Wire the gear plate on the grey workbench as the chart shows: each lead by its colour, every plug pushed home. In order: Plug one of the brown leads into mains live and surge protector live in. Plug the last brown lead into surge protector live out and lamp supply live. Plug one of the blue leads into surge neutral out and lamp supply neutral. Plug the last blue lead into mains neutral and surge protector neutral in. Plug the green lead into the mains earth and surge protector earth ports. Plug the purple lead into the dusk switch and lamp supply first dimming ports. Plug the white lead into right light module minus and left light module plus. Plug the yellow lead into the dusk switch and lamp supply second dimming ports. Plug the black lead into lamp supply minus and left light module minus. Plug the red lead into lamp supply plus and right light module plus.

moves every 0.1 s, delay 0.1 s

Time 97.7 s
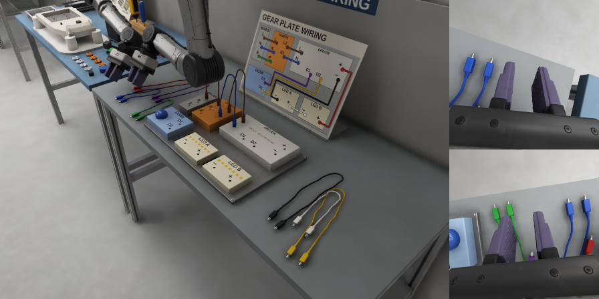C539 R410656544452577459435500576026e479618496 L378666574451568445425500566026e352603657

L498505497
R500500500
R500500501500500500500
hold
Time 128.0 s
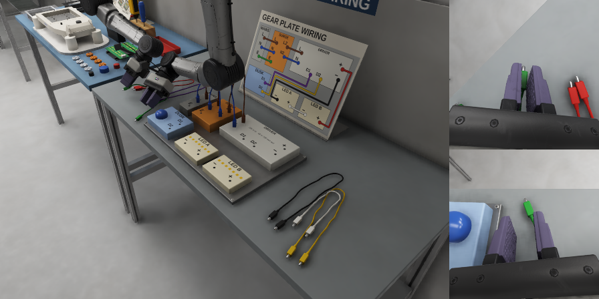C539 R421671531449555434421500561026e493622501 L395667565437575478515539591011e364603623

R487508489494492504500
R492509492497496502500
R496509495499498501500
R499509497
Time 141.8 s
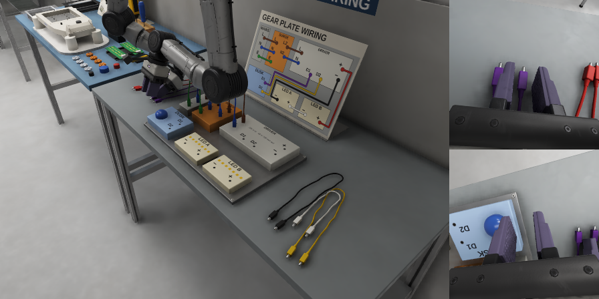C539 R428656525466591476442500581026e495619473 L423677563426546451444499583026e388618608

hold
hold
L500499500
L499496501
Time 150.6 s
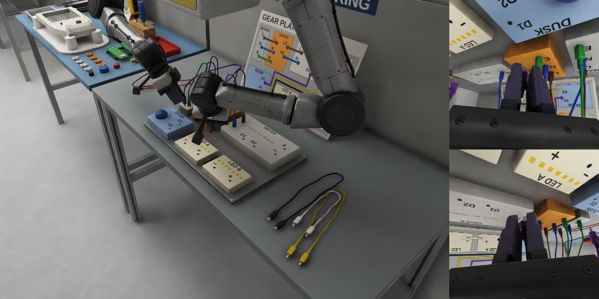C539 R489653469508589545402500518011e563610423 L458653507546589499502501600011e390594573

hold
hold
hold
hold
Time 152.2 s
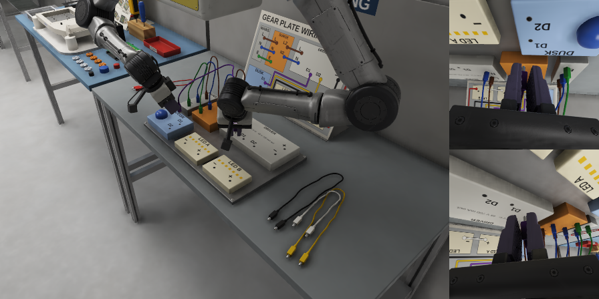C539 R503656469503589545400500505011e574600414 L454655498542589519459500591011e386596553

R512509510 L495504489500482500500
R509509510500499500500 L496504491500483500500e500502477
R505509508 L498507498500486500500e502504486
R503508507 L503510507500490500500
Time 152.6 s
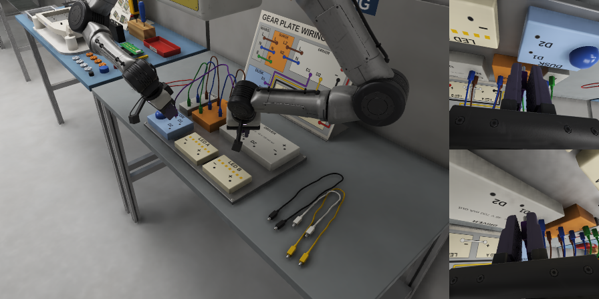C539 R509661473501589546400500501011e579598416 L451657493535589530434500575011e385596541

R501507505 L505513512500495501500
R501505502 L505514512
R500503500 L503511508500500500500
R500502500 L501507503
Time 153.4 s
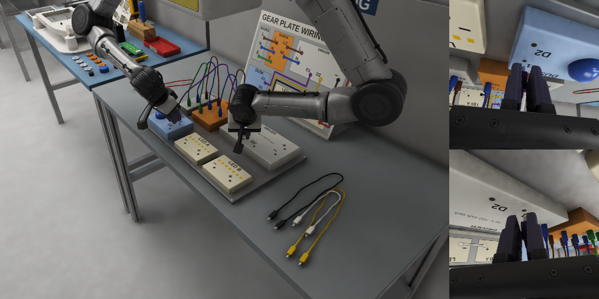C539 R510664475501589546400500501011e579599418 L453664498532589533429500570011e387599542

R500503500499499500500 L500503500
R501504500 L501504501500499499500
R501505499 L501504500
R500505500 L500505500500500500500
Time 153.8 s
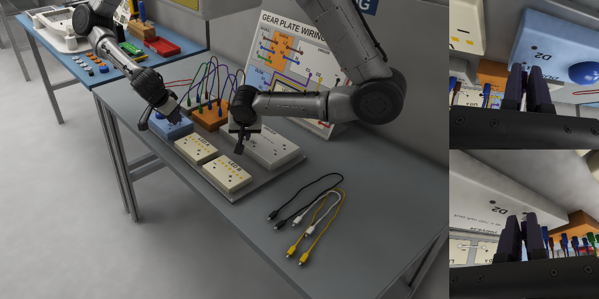C539 R510665475500589545400500500011e579599419 L454666498533589533428500570011e387599541

R500505500 L500505500
R500505500 L500505500
R500505500 L500506500
R500506500 L500506500
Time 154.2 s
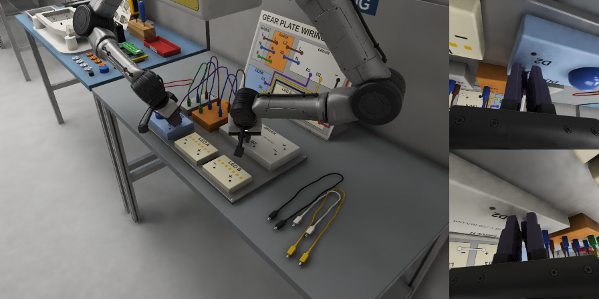C539 R510667475500589545400500500011e579599419 L453668498533588533428500570011e388599541

R500507500 L500507500
R500508500 L500508500
R500508500 L500508500
R500500500500500500500 L500500500500500500500
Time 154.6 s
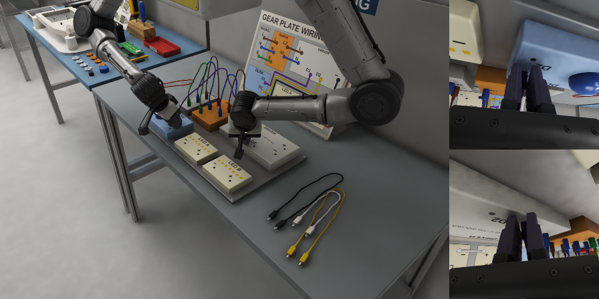C539 R510669475500589546400500501011e578600419 L453669498533588534428500570011e388599541

R500500500499500500500 L500500500499500501500
hold
hold
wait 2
R500500500500500500514 L500500500500500500515
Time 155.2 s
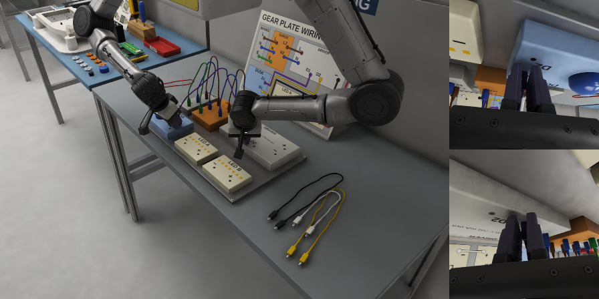C539 R510669475500589545400500501011e578600419 L453669498533588533428500570011e388599541

R500500500500500500512 L500500500500501500512
hold
hold
R500500500499500500505
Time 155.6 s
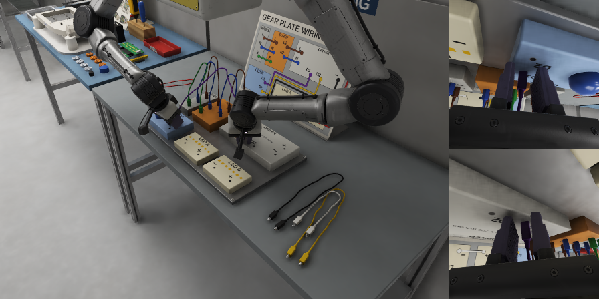C539 R510669475500589545400500501023e578600419 L453669498533588533429500570023e388599541

R500499498 L499499499
R500497495 L497498497
R500492487 L493495493
R500487480 L489491489
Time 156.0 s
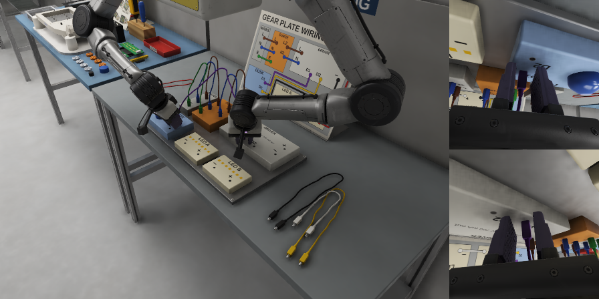C539 R510668473500590544400500501025e578599419 L452668498533588533429500570023e388599541

R496483474499502501500 L487486485499500501506
R491481471496505501500e495493481 L486483482498501502500
R482481469491510501500e486501485 L487481479496503505500
R473484469486515501500e475511488 L491481477492505509500
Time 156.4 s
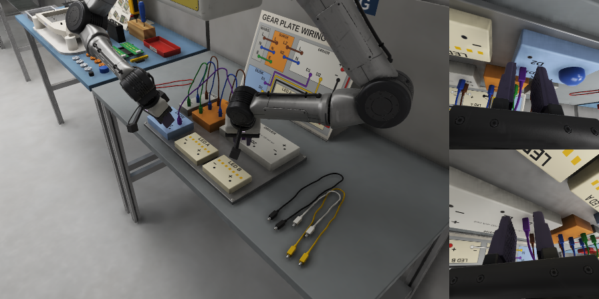C539 R507660461502592540400499506025e578595410 L447662490531590530430500571023e384596538

R467487468483518503500e468516489 L496484474489507512500
R465489469481519505500e466515489 L500486473487508515497
R466490468481520506500e467512489 L503488472486509517500
R466490468482520507500e470507487 L504489473486509518500
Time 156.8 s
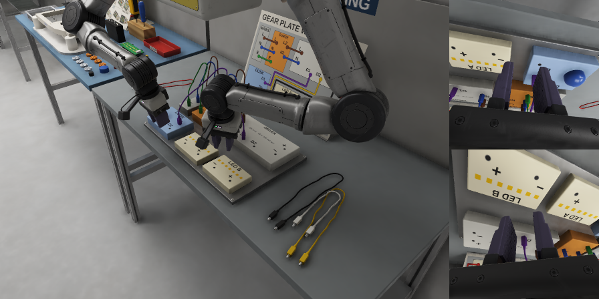C539 R495655449504598517405499530025e565601405 L445655480517597514437500577029e384595533

R468491469483520508500e475502485 L504489474487509518500
R470491470484519509500e480498484 L504490475489509517500
R476493476487515509500e487496486 L503493480492507514500
R484496483492511507500e493496490 L502495487495504509500
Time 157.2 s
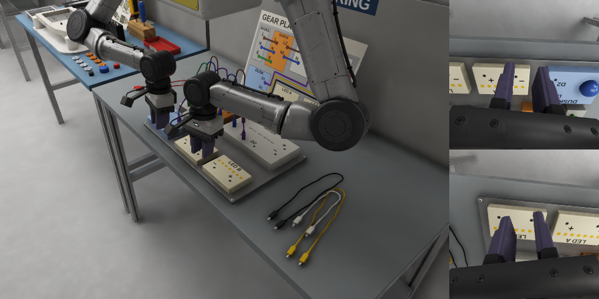C539 R479650434492599489420500560025e554602398 L447650468489599493449501586026e389599525

R491498491496506504500e497497495 L501497493497502505500
hold
R499500500
R500500501500500500500 L501501501500500500500
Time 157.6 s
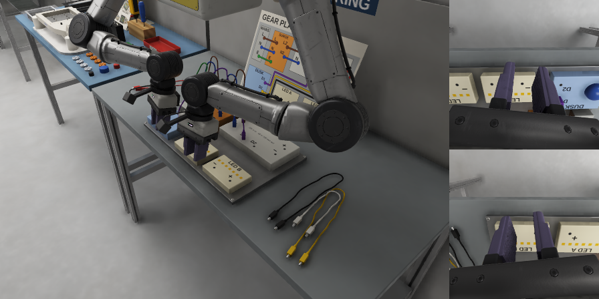C539 R476649430486598484424500565025e552601395 L447649465482598489452501588026e392600521

hold
R500500500 L500500500
B500497500
B500489500
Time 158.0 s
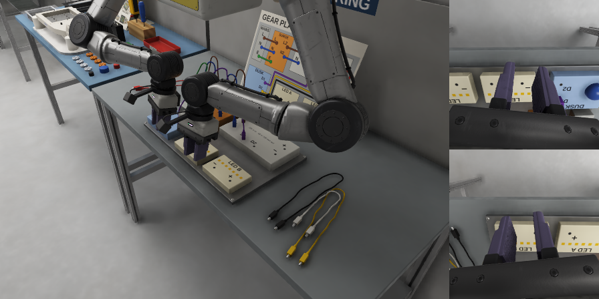C539 R476649430486598484425500566025e552601395 L448649465482598489452501588026e392600521

B500479500
B500468500
B500458500
B500450500
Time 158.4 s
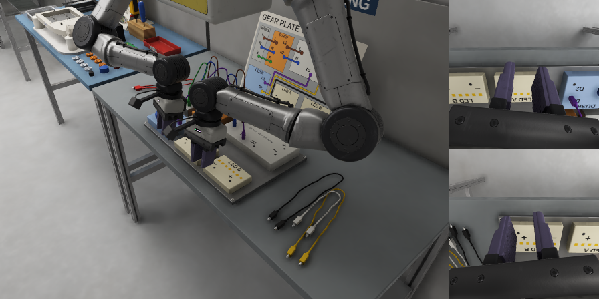C539 R481649424486598484424500566025e557601389 L453649459482598489452501588026e397600514

B500444500
B500439500
B500436500
B500435500
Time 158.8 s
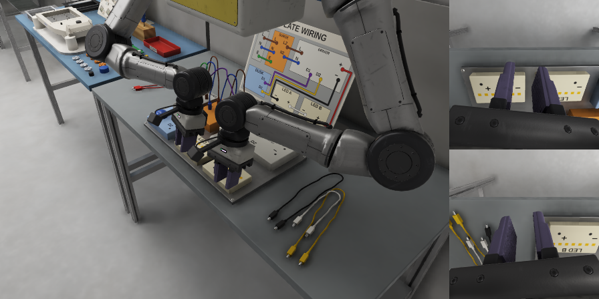C539 R499649402486598484424500565025e573601370 L470649437482598489452501588026e413600495

B500435500
B500436500
B500440500
B500446500
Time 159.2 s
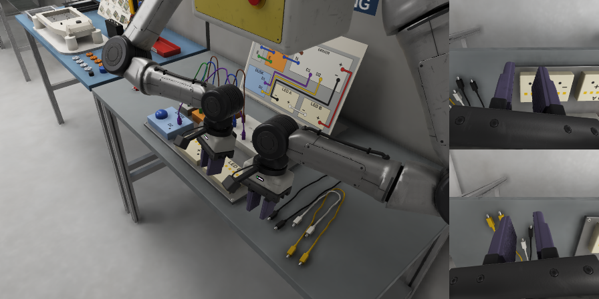C539 R517649380486598484424500566025e591601347 L489649414482598489452501588026e431600473

B501453500
B501461500
B499470500
B499480500
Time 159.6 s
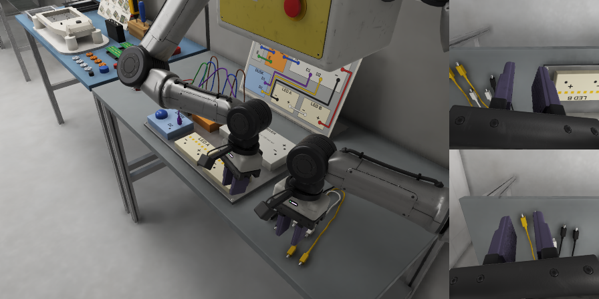C539 R530649364486598484424500566025e605601331 L502649399482598489452501588026e445600456

B501490500
hold
hold
hold
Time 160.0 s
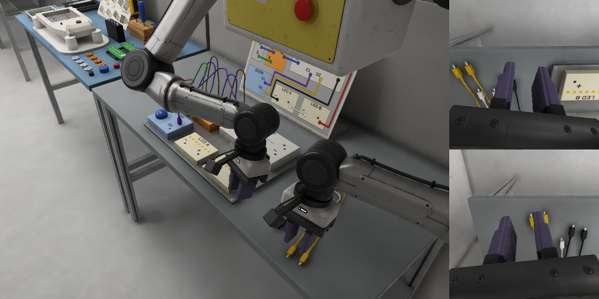C539 R532649362486598484424500566025e608601326 L504649397482598489452501588026e448600452

hold
hold
hold
R504502504497500502500 L504501503499499502500
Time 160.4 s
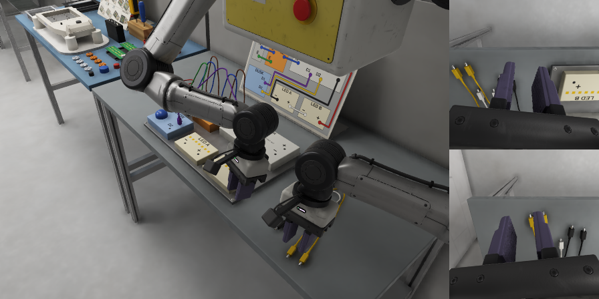C539 R532649362486598484424500566025e608601327 L504649396482598489452501588026e448600452

R511506510494500505500 L509502508498498505500
R520512519490501509500 L517504515496496508500
R526515525486501513500 L522505520494495511500
R531517529484501515500e530504529 L527507525492493513500
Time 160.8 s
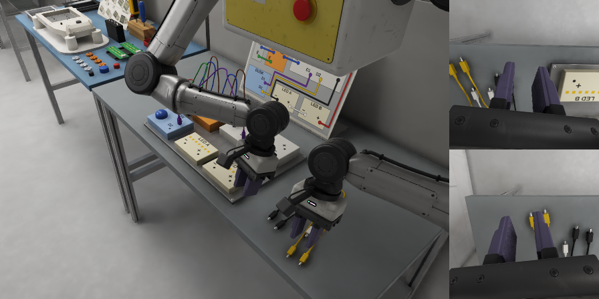C539 R538653367476593473425500566025e613601330 L509651401473595484448500585026e451602451

R532519530483502515500e529504532 L530508527491493513500
R531520530483502515500 L530508528491493513500
R529520528484501515500 L529508528490493514500
R526520524487502513500 L527507526490493513500e530516503
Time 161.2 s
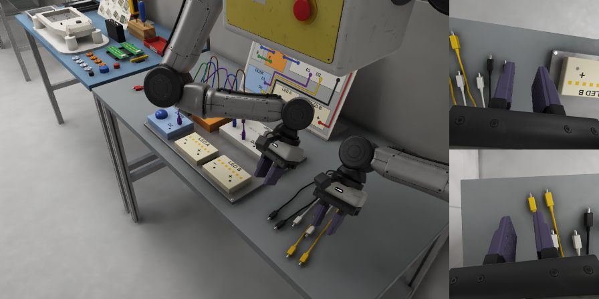C539 R552662380456576452426500568025e624603343 L521654413458584467439500579026e461609451

R521519520490502509500 L524507522491494511500e530518523
R514515514494501506500 L517505516494495508500e524515530
R508510509497500504500 L510503512497497505500e515509522
R503505502 L503502504498499502500
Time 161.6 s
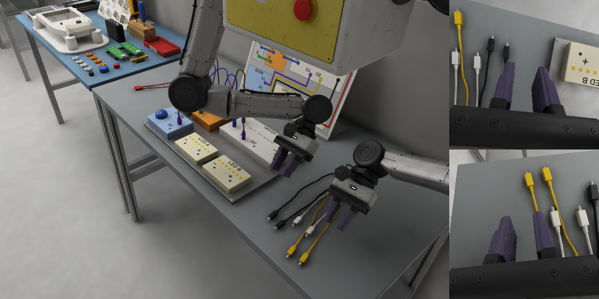C539 R560669389446563444428500569025e627605353 L531656422449573454432500574026e473616458

hold
hold
hold
R495501502498499501500
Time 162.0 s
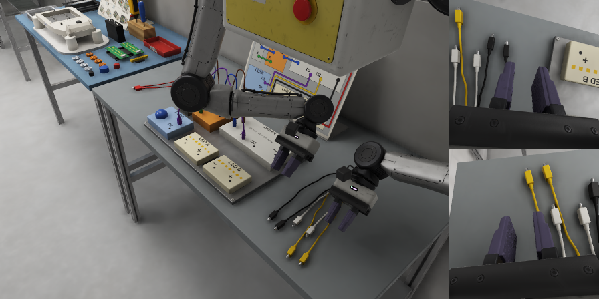C539 R560670389446562443427500569025e627606354 L531657423449572453432500573026e475617460

R489502505495498503500
R482503510493496506500
R477505513492495507500
R479507511493496506500
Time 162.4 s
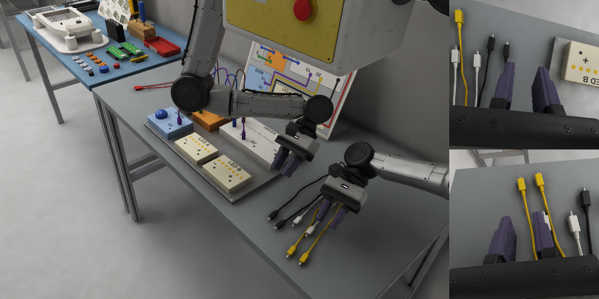C539 R556671391445555438425500566025e624609360 L531657422449572453432500574026e475617460

R484509507494497505500 L500500500
R491510502
R496510499
R499508498
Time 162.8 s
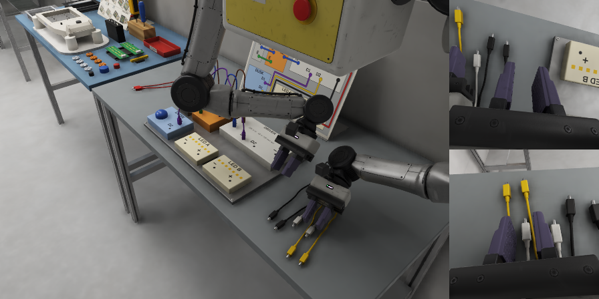C539 R548675394444545430422501563025e616614368 L531657423449572453432500574026e475617460

R500506499
hold
hold
R500500500500500500475
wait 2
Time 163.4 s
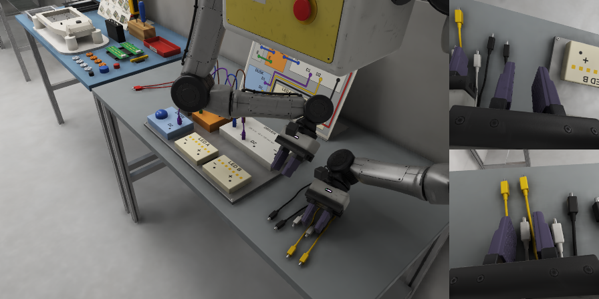C539 R548677394444545431422500563025e615615369 L531657422449572453432500573026e475617460

hold
hold
hold
R501499500
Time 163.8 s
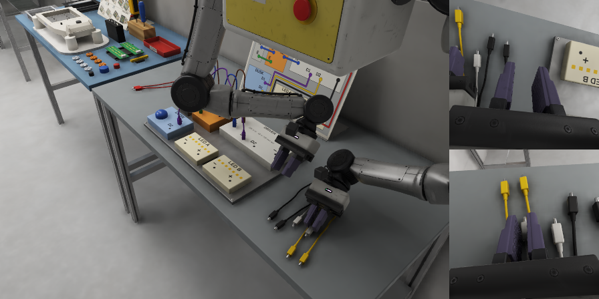C539 R548677394444545431422500563011e615615369 L531657422449572453432500573026e475617460

R501496499
R503492499501499500500
R507490496504495501500
R512489494506491502500
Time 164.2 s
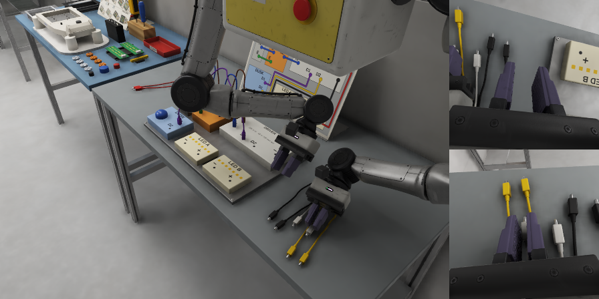C539 R549675394445546431422500562011e616614368 L531657422449572453432500573026e475617460

R516491491508489503500
R520495490510487503500
R521496490510485504500
R521496491509485505500
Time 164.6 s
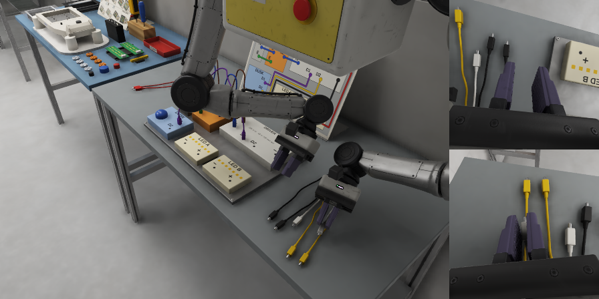C539 R556672390454553429413490548011e623611366 L531657422449572453432500573026e475617460

R522497493509485505500
R522497494509485505500
R522497495509485506500 L501503497499499501500e502501502
R522498495509485506500 L502507494498498502500e505502504
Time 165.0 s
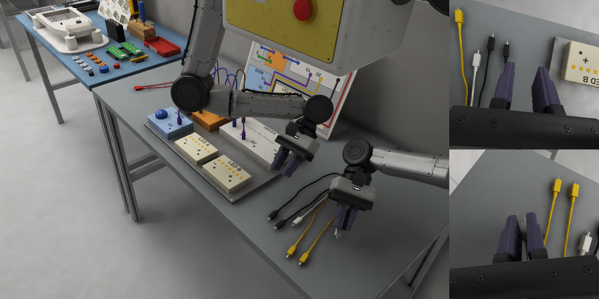C539 R565670387467560428406477524011e629607365 L531657422449572453432500573026e475617460

R522498496508485506500 L504514490498496503500e508503505
R522498498507485506500 L505519485496494504500e510504505
R521498500507485507500 L505521483495493504500e511504504
R519498499506486507500 L505520485496494504500e510503499
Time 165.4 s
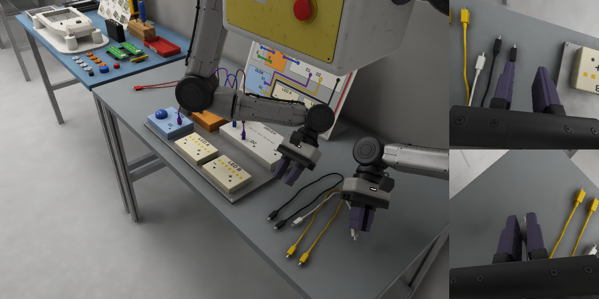C539 R575669385477567429406466499011e636603364 L532663418449567447428500569026e478618462

R514498499504489505500 L503515488497496503500
R509499499502493503500 L502509492497497502500
R504500500501497501500 L501504497
L500501500500499500500
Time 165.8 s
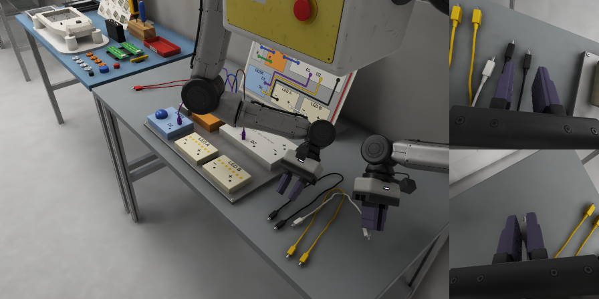C539 R582668385483570430411460481011e640599365 L534669412449562440423500564026e482619461

L500500500
hold
L501500499
L504501496498501501500
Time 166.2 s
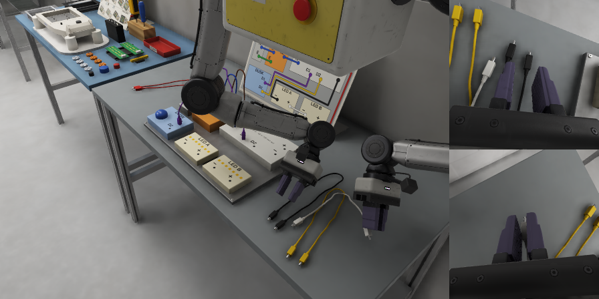C539 R582668385484570430411460480011e640599365 L534670412450562439423500564026e482619461

L507502491496503503500
L513504484494505505500
L517505478492506507500
L516507480493506507500
